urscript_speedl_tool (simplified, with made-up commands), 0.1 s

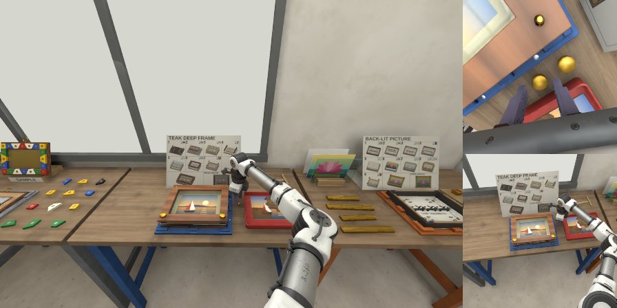R 34 600 576, 0 100 -1, 41 1 91, 41. Base. Camera 626, 0 51 86, 100 0 0

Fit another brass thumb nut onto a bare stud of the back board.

speedl(in_tool([0.000, -0.004, 0.048, 0.00, 0.00, 0.13]), a=5)
rq_move(161)
set_base([0.000, 0.000, 0.00])
